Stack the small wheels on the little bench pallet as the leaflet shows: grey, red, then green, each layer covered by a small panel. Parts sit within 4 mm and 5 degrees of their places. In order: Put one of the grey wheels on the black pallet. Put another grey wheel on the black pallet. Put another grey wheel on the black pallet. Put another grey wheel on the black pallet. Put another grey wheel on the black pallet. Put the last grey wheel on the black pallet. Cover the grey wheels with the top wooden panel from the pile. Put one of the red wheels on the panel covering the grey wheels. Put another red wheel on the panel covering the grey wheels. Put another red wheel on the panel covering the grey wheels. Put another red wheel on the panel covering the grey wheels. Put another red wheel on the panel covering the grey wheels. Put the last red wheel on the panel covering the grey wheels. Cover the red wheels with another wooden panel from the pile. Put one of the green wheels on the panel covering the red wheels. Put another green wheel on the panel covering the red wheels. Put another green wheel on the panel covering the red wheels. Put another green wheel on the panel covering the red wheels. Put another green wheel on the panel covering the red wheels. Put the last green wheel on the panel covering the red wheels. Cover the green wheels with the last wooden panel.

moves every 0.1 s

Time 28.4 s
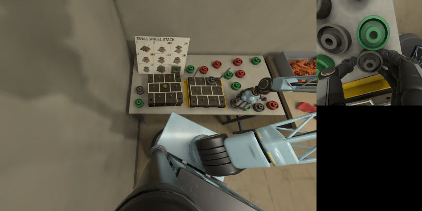C571 R664708329500600500459500409069t500454676i530535677m500547678r470537677e652543268

R499489500i500492499
R498479501500501499500
R492472505500504499500
R485470509500509500500
R481473511500513501500
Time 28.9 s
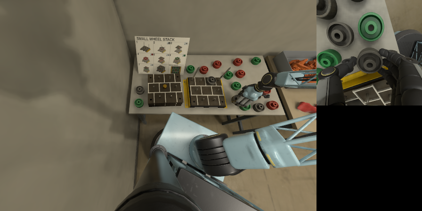C571 R660697332501600500450501413069t500454675i530534677m500546678r470536677e645535266

R477478512500516501500
R475483513500517500500
R475485514499518500500
R475486514499518501500
R474487513500517501500
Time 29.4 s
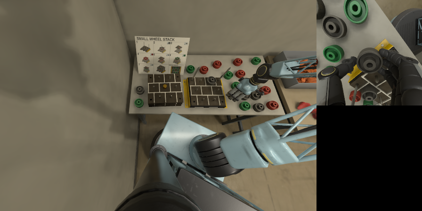C571 R646689339500600500425500434069t500454675i530534677m500546678r470536677e633527273

R474488513500517500500
R473488514500517500500
R473489515500517501500
R474490514499517501500
R474490514499518500500
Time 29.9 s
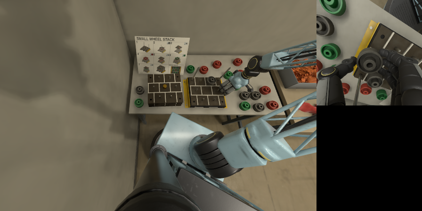C571 R632684347500600500407500462069t500454675i530534677m500546678r470536677e622521280

R473492514500517500500
R477497511500514500500
R483501509500511501500
R492501505500506501500
hold
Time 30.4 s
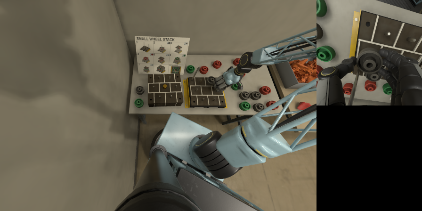C571 R623684351500600500402500482069t500454675i530534677m500546678r470536677e614520287

hold
R500498500
R499499501500500500500
R501505500
R502511499500500499500
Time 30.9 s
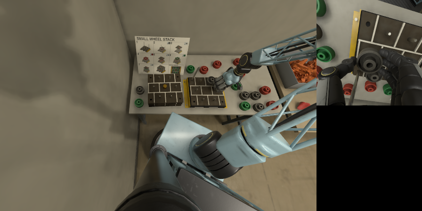C571 R623686351500600500402500482069t500454675i530534677m500546678r470536677e615520288

R502515499
R500515499
R500514499
R500512499
R499508500
